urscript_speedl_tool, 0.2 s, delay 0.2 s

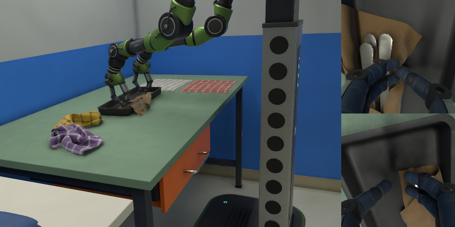R -165 366 1725, 4 100 -1, 91 -4 -40, 18, tips 0 -18 146, 12 17 146, -12 17 147. L -241 375 1492, 26 96 -10, -90 28 35, 0, tips 0 6 146, 12 -7 147, -12 -4 147. Base. Camera 1204, -1 28 96, 100 5 0

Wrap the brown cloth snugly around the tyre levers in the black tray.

speedl(in_tool([-0.001, -0.001, 0.002, 0.00, 0.00, 0.00]), a=5) # right
rq_move(219) # right
set_thumb([0.000, 0.000, 0.000]) # right
set_index([0.000, 0.000, 0.000]) # right
set_middle([0.000, 0.000, 0.000]) # right
speedl(in_tool([0.000, 0.000, 0.000, 0.00, 0.00, 0.00]), a=5) # left
rq_move(255) # left
set_thumb([0.000, 0.000, 0.000]) # left
set_index([0.000, 0.000, 0.000]) # left
set_middle([0.000, 0.000, 0.000]) # left
set_base([0.000, 0.000, 0.00])
